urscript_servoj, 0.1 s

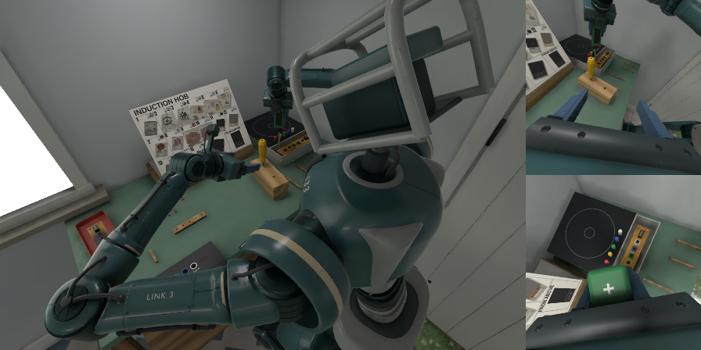R joints 104 54 -98 96 72 -99 102, 523 -370 970, 21 -40 -89, -89 -45 -1, 42. L joints 84 49 -75 125 106 -42 -15, 377 -7 1025, 8 -86 -50, -100 -9 0, 86. Torso joints 314. Base. Camera -58 385 1488, 50 -55 -67, -76 -65 -3
servoj([1.8237, 0.9510, -1.7035, 1.6774, 1.2634, -1.7271, 1.7826]) # right
rq_move(158) # right
servoj([1.4629, 0.8632, -1.3058, 2.1778, 1.8437, -0.7331, -0.2539]) # left
rq_move(55) # left
set_torso([0.314])
set_base([0.000, 0.000, 0.0000])

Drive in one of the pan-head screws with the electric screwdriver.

servoj([1.8198, 0.9500, -1.7037, 1.6759, 1.2614, -1.7257, 1.7867]) # right
rq_move(181) # right
